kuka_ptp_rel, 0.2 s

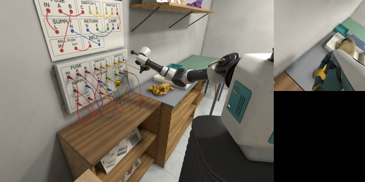R joints 36 52 70 8 -96 84, 433 -707 1003, 20 -4 -98, -27 -96 -2, 10, tips 17 29 106, 18 65 108, 7 44 74, -10 40 66, -21 39 60. Torso joints 339. Base. Camera 347 386 1404, 10 -88 -47, -99 -12 0

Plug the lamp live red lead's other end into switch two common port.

PTP_REL {A1 0.09, A2 0.18, A3 2.22, A4 1.67, A5 -2.20, A6 1.05}
GRIP(24.1)
SET_thumb({thumb_x -3.0, thumb_y -14.5, thumb_z 4.9})
SET_index({index_x -2.5, index_y 16.2, index_z 5.5})
